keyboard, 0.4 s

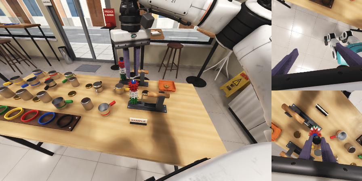R -16 218 353, 0 100 0, -91 0 -41, 26. L -400 69 -24, 0 100 0, 95 0 32, 128. Base. Head -19 42. Camera 1309, 0 67 74, 100 0 0

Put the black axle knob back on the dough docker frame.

R> d5 f16 w4 q9 x26
